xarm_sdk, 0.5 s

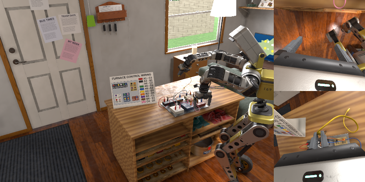R 620 -133 262, 52 -19 -83, -58 -79 -18, 11. L 330 190 169, 0 0 -100, -72 -70 0, 110. Base. Camera 78 1572 990, 46 -77 -45, -87 -49 -5
right.set_servo_cartesian([620.2, -132.5, 261.6, -167.7, -31.9, -42.8])
right.set_gripper_position(82)
left.set_servo_cartesian([330.5, 190.3, 169.4, -179.7, 0.0, -45.7])
left.set_gripper_position(850)
base.move(0.0, 0.0, 0.0)

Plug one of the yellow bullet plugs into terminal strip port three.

right.set_servo_cartesian([641.4, -36.7, 192.2, -176.8, -35.4, -26.9])
right.set_gripper_position(0)
left.set_servo_cartesian([330.5, 190.3, 169.5, -179.8, 0.0, -45.7])
base.move(0.0, 0.1, 0.0)
